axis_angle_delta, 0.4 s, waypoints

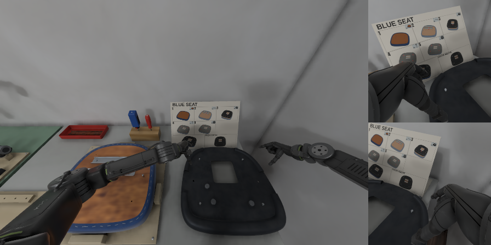R 483 -406 914, -1 50 -86, 100 2 0, 60, tips 13 -11 103, 13 88 104, 6 36 62, -8 34 55, -17 33 50. L 489 -35 914, -2 -50 -87, -100 5 0, 61, tips 13 11 103, 13 -89 104, 5 -37 63, -9 -34 56, -18 -33 50. Base. Head 0 42. Camera 137 -2 1444, 74 0 -67, 0 -100 0

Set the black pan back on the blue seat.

right position: 0.2 -0.1 -0.2; rotation: 0.39 0.92 0.03 0.1; gripper: 6.0; thumb: 0.0 0.0 0.0; index: 0.1 0.2 -0.1; middle: 0.0 0.0 0.0; ring: 0.0 0.0 0.0; little: 0.0 0.0 0.0
left position: 0.2 -0.1 -0.1; rotation: 0.35 0.94 0.00 0.1; gripper: 6.1; thumb: 0.0 0.0 0.1; index: 0.0 0.1 0.0; middle: 0.0 0.0 0.0; little: 0.0 0.0 0.0
base: -1.7 0.8 0.0
